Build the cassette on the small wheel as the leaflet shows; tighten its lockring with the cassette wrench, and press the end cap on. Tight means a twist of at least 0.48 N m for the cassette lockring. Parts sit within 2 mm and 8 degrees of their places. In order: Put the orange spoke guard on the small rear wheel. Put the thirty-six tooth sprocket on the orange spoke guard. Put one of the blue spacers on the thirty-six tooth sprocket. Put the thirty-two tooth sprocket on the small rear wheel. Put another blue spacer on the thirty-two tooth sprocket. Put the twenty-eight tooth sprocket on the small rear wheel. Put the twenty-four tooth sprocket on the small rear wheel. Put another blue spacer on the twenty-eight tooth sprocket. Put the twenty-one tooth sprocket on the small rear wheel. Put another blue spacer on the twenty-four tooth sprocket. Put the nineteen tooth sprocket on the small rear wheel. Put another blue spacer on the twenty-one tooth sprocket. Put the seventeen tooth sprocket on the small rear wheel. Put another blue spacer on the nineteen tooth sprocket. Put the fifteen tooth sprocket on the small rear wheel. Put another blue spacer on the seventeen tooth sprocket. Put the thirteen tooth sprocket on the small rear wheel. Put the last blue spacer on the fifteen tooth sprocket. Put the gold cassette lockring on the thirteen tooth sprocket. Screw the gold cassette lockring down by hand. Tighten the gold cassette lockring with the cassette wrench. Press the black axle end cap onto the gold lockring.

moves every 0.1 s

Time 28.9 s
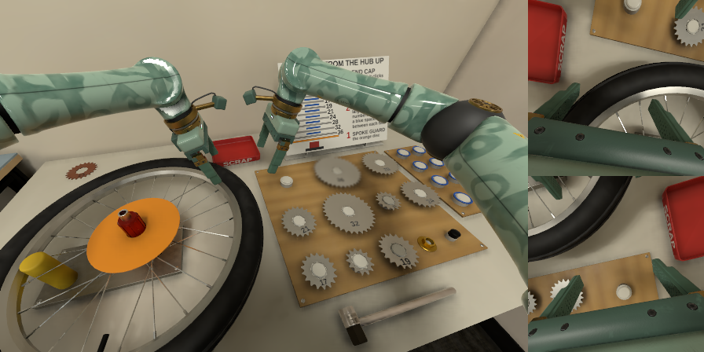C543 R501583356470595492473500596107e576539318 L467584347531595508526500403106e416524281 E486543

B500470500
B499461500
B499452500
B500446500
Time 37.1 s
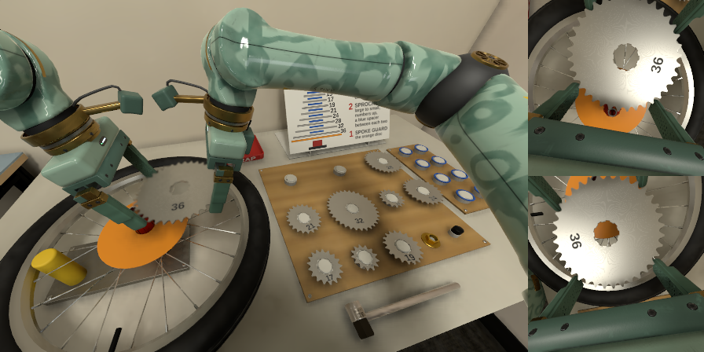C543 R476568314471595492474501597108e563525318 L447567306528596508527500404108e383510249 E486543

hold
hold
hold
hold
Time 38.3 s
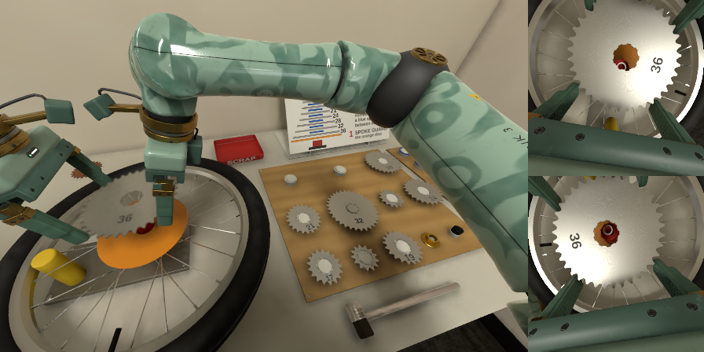C543 R457569308472596492474500597108e544524316 L428568300528596508527501404108e374517235 E486543

R490513495 L499513498
R494514496 L503514499
R495514496 L505514499
R496513496 L505513499e500503502
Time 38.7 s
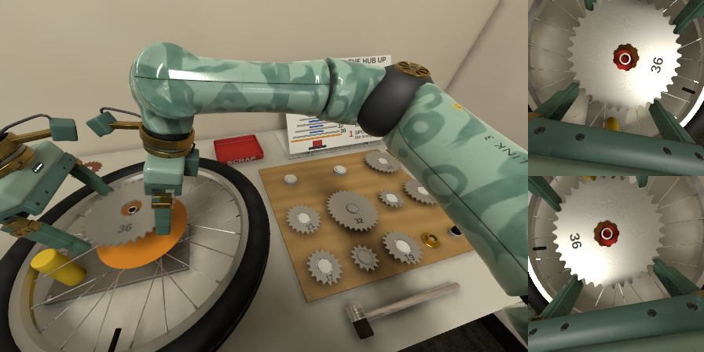C543 R455575308471595492474500597108e543528317 L426574299528596508527501404108e372520234 E486543

R496511496 L506511499
R496508497 L506508500
R496507497 L506507500
R496507496 L505507500
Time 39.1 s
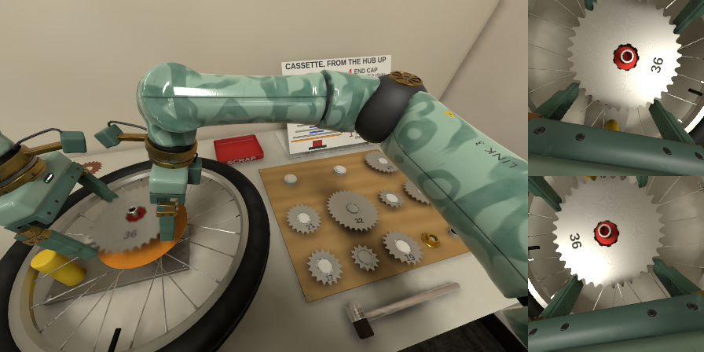C543 R455579308471595492474500597108e543531317 L426578299528596508527501404108e372521234 E486543

R496507496 L506507499
R496508496 L506508499
R496510496 L506510499
R496511497 L506512500
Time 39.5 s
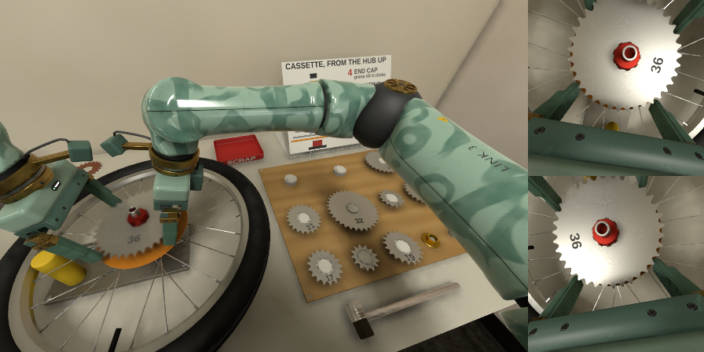C543 R455583308471595492474500596108e543533317 L426582299528596509527501404108e372523235 E486543

R496508497 L506508500
hold
hold
hold
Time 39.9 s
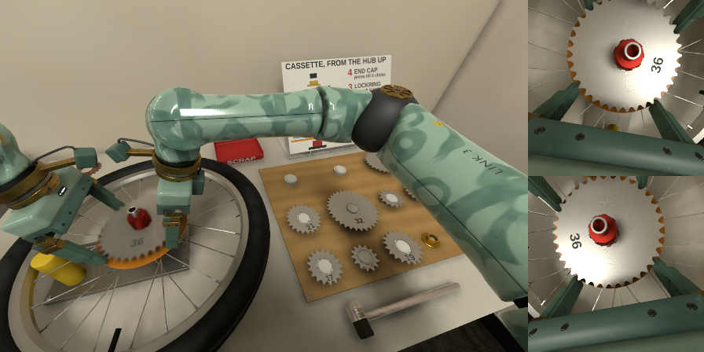C543 R455586308471595492474500596108e543535317 L426585299528596508527501404108e372524235 E486543

R499498497 L503498499
R501498498 L501498498
R502499498500499501500 L500498498
R503499499500499500510 L499499498
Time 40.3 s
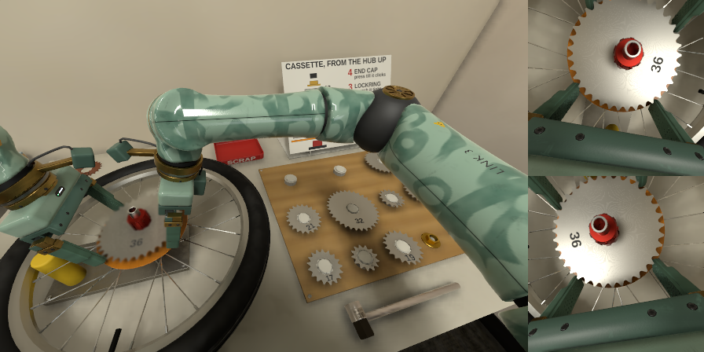C543 R455586308470595492473500596109e544535317 L426584299529595508527500404107e371524234 E486543

R505499500 L497499498
R507496501 L494496497500500499503
R505484500 L496484498
R503470500 L498470499
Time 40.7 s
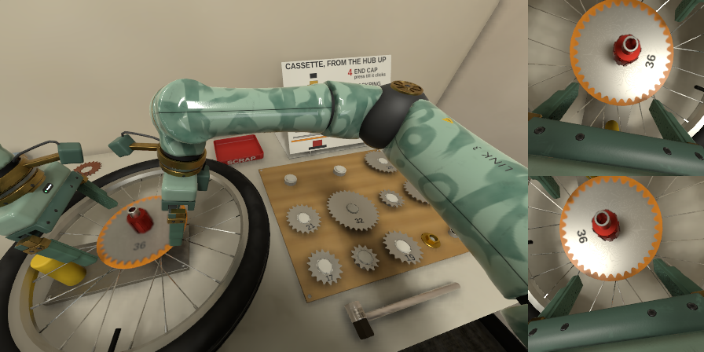C543 R457583308470595492473500596110e545533318 L424582298530595508527500404110e371524232 E486543

R502459500 L498459499
R506458500500501500497 L493457498e503480492
R524472503500502499500 L475467494e498490483
R545490508500503498496 L458481490500500501496
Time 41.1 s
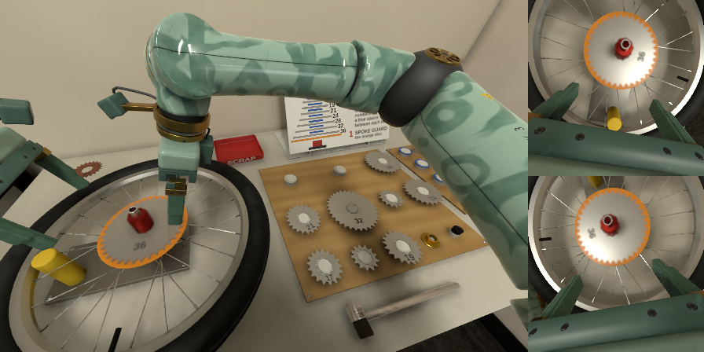C543 R464568309471595493475500597103e549524317 L417565297530595509527500404110e371518228 E486543

R558507512500505497500 L456493490
R564517513500505496496 L465499492499500500500
R567522513499505496500 L480501495
R568522513499505496497 L493500497
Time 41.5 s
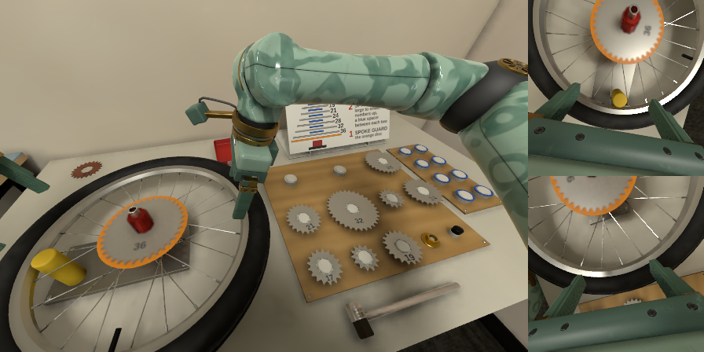C543 R490574315474596494482501598096e573527317 L405565294530595508527500404106e368522221 E486543

R569521513500506496500
R569519513500506495496
R569516513500505495500
R570512513500505495496
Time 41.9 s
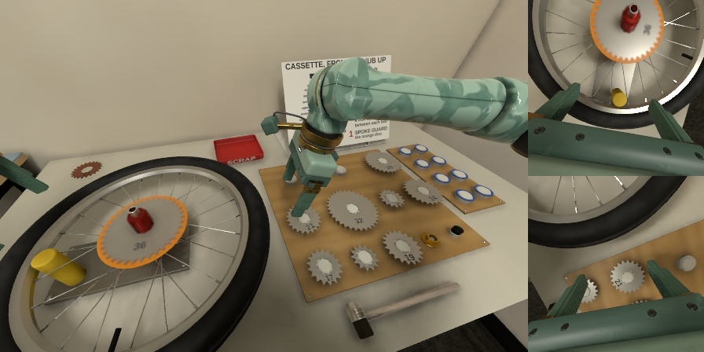C543 R518581321478598496490501599088e598532310 L405565294530595508527500404106e368522221 E486543

R571509513500505496500 L500500500
R571508513500506496497
R570508513500506495500
R570508513500506495496
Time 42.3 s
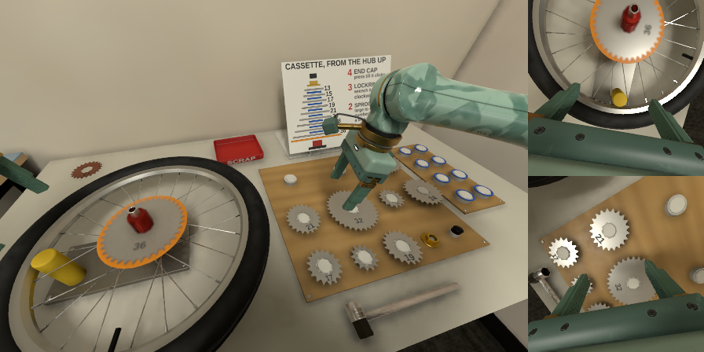C543 R547584327483599498498502600081e617536295 L405565294530595508527500404106e368522221 E486543

R571507513499505496500
R572507513500505496496
R571507513500506495500
R571508513500506495497
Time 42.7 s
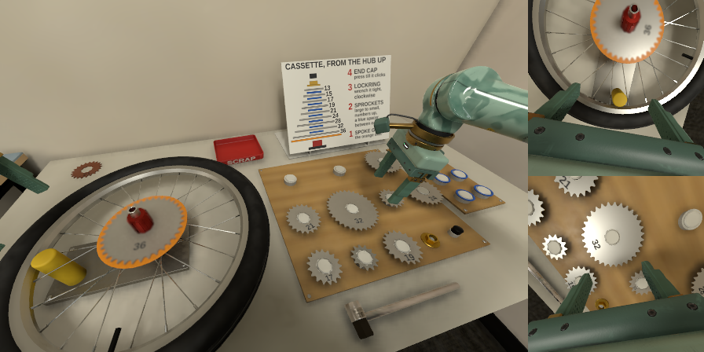C543 R572587332487599499505502600077e628539280 L405565294530595508527500404106e368522221 E486543

R571508513500505496500
R571507513500505496496
R571507513500506495500
R571507513500506495496
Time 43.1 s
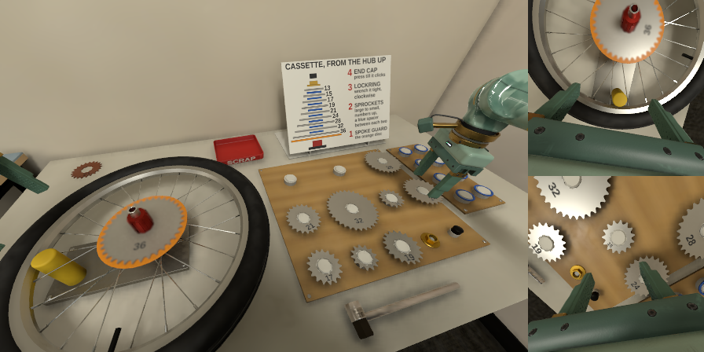C543 R605590338492600499514502599066e633540272 L405565294530595508527500404106e368522221 E486543

R572507513501506495500
R571507513501506496497
R569507512500505496500
R565507511500505495500
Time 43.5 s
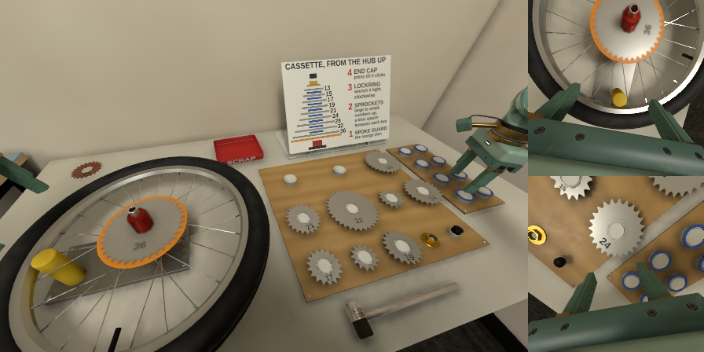C543 R630592344496600499521502598063e632540272 L405565294530595508527500404106e368522221 E486543

R551506509500504496500
R535504506501503497500
R519502503
hold
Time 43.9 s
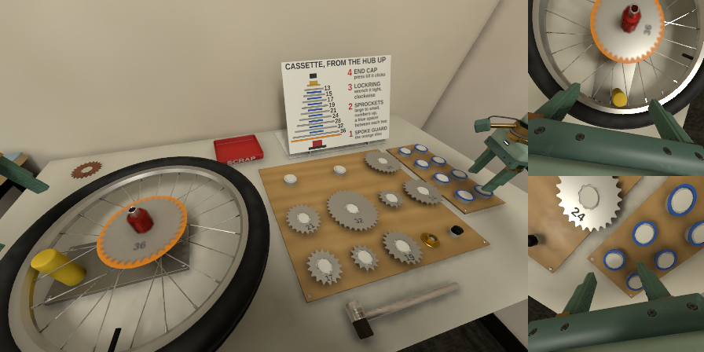C543 R646594347499600500525500597063e630541276 L405565294530595508527500404106e368522221 E486543

hold
R500500499500500499500
hold
R500502499
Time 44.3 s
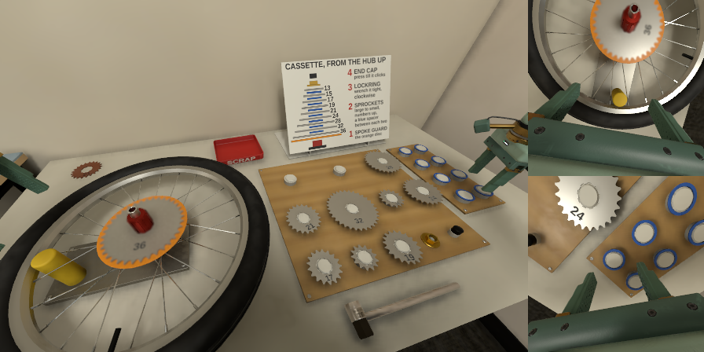C543 R646594346500600500525500597063e631541276 L405565294530595508527500404106e368522221 E486543

R500512499
R499522498
R499525497
R499522497
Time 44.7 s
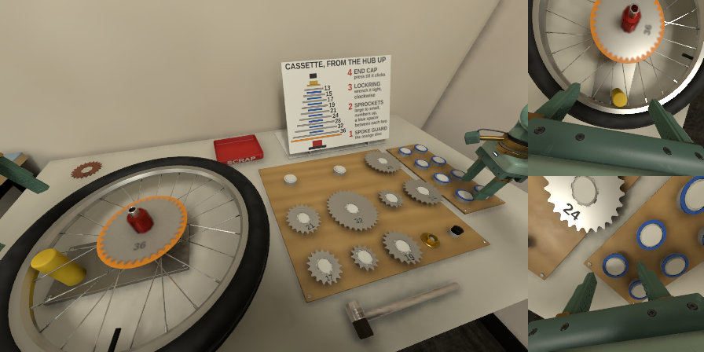C543 R645603346500600500525500597063e631542275 L405565294530595508527500404106e368522221 E486543

R500518498
R500515499
R500509500
hold
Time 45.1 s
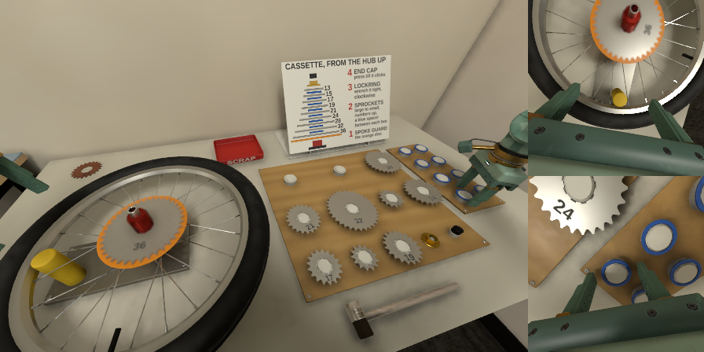C543 R645608345500600500525500597063e631543275 L405565294530595508527500404106e368522221 E486543

hold
R500499499500500500473
hold
hold
hold
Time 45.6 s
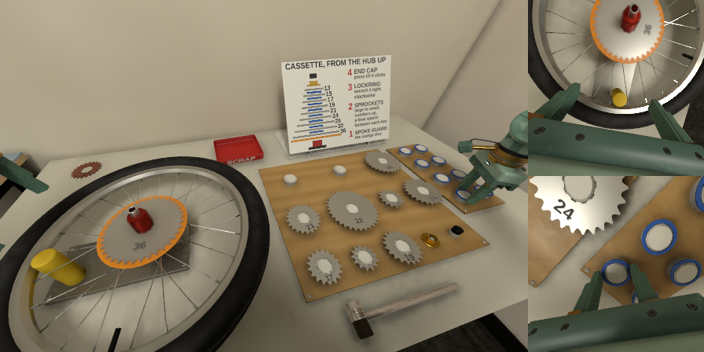C543 R645608345500600500525500597043e631543275 L405565294530595508527500404106e368522221 E486543

hold
hold
R500490500500500500490
R499478500
R491463498
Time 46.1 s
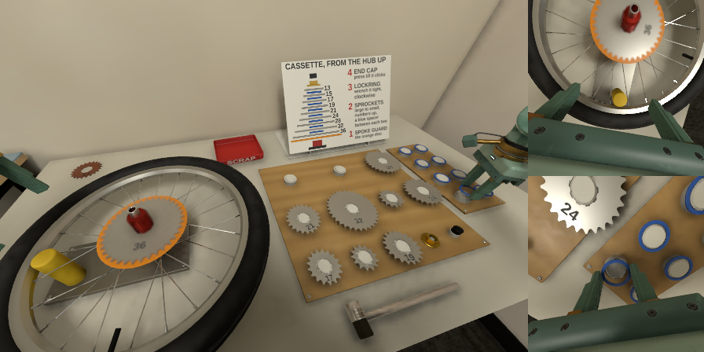C543 R645602345500600500525500597043e631542275 L405565294530595508527500404106e368522221 E486543

R480456495
R461463491
R444476489
R435487487
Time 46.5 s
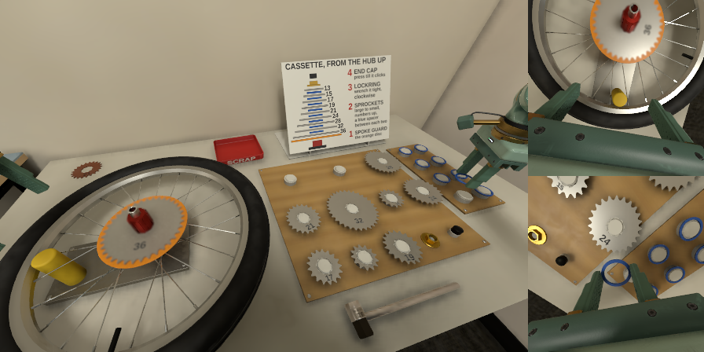C543 R627589342501600501525499597043e633540270 L405565294530595508527500404106e368522221 E486543

R432492486
R431494486
R431494486
R431494486
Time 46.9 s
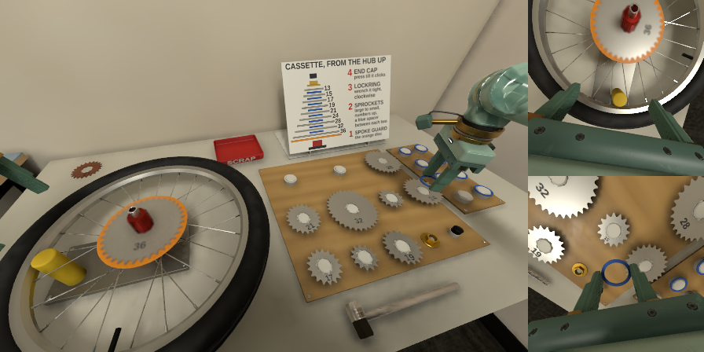C543 R599586336501600501525499597043e632540272 L405565294530595508527500404106e368522221 E486543

R431494486
R431494486499500501500e486497529
R431493486e482494533
R431493486499500501500
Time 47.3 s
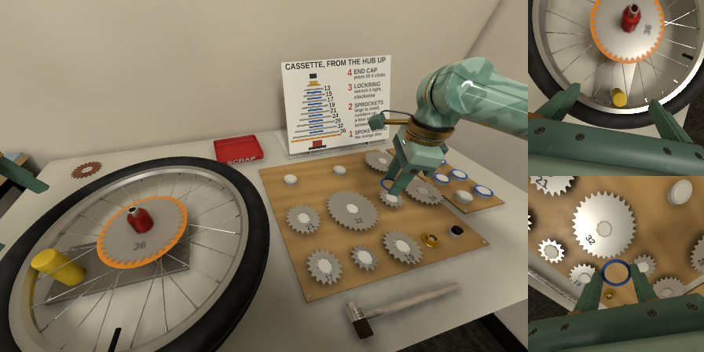C543 R571583331501600501525499597043e627539283 L405565294530595508527500404106e368522221 E486543

R431494485
R431494485
R431494485
R431494486499500501500
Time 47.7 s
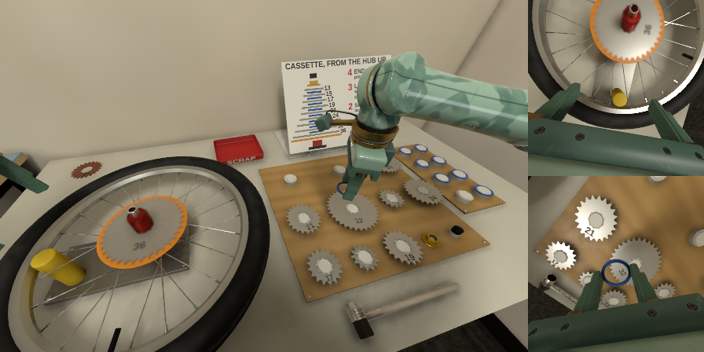C543 R546581325501600500525499597043e613536299 L405565294530595508527500404106e368522221 E486543

R430493486
R431492485
R431491485
R432491485
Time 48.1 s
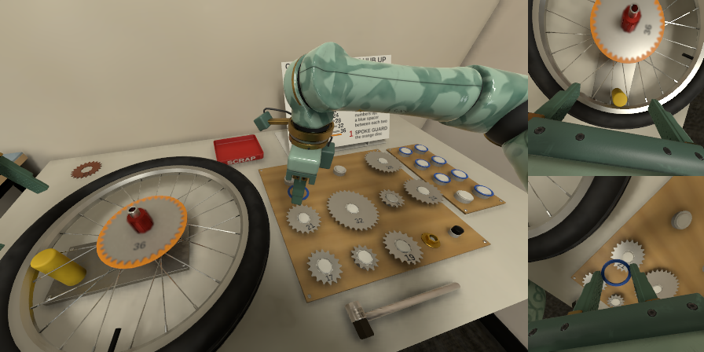C543 R518578320501600500525500597043e589530313 L405565294530595508527500404106e368522221 E486543

R432491485
R431490485
R431489486e433490505
R432488486e432492499
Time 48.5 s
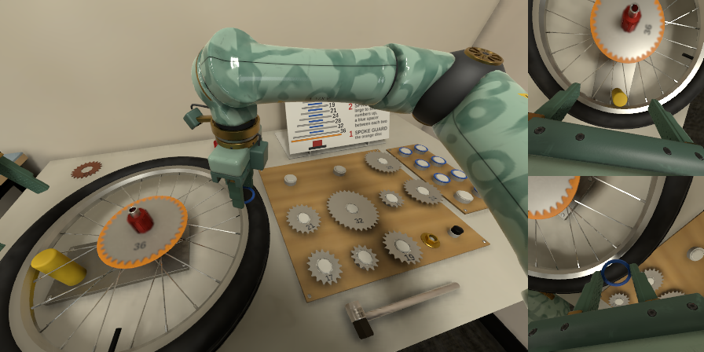C543 R487574314501600500525500597043e561524318 L405565294530595508527500404106e368522221 E486543

R432489485499500501500e434492493
R432489485e434493487
R432489486e435496481
R434489486
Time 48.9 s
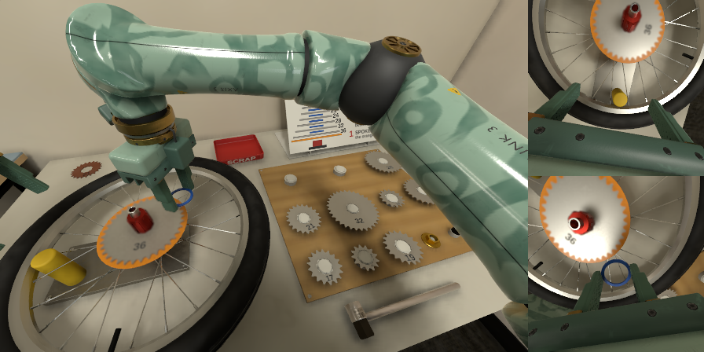C543 R459569308501600499525500597043e533521312 L405565294530595508527500404106e368522221 E486543

R438492486
R452502489
R468513493
R484520497
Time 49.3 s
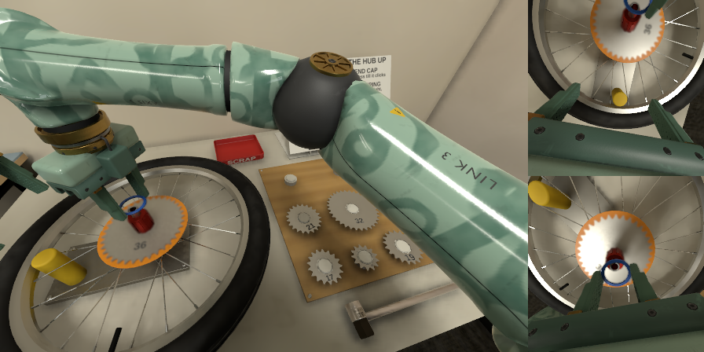C543 R441571304501600500525500597043e514522301 L405565294530595508527500404106e368522221 E486543

R494522498
R498514499500500501500
hold
R500500499
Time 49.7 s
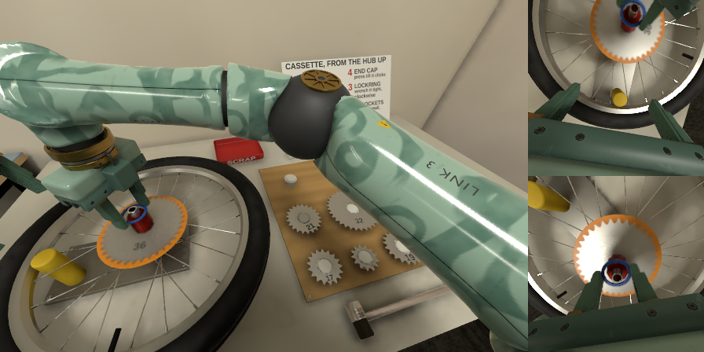C543 R440576304500600500525500597043e512526302 L405565294530595508527500404106e368522221 E486543

hold
hold
R501500500
R502501500
R502503500
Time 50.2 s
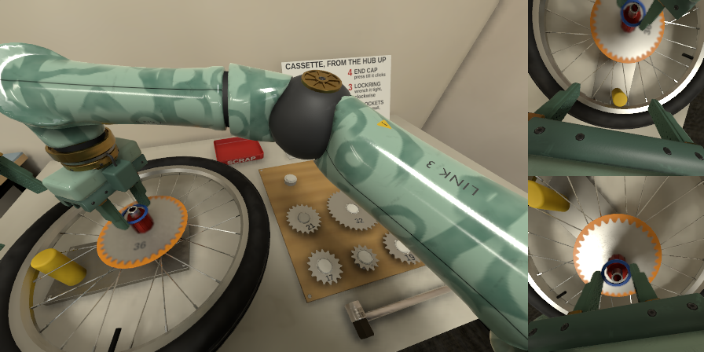C543 R441576304500600500525500597043e513526302 L405565294530595508527500404106e368522221 E486543

R501504500
R500505500
R500505500
R501505500
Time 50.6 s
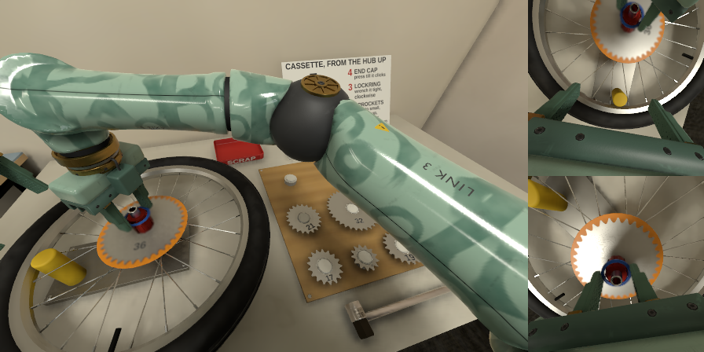C543 R441578304500600500525500597043e513528302 L405565294530595508527500404106e368522221 E486543

R501505499
R500505499
R500505499
R500505500
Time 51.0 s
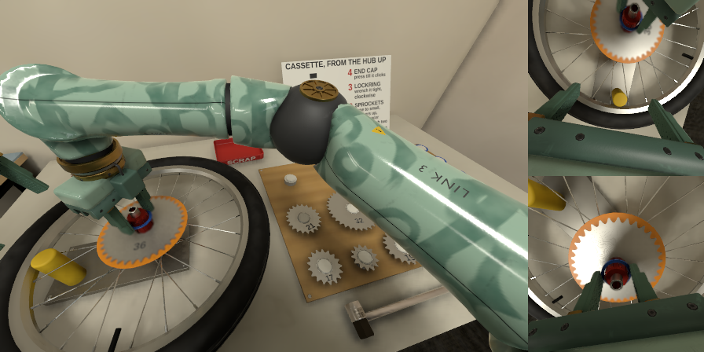C543 R441581304500600500525500597043e513529303 L405565294530595508527500404106e368522221 E486543

R500505500
R500505499
R501505499
R501505500
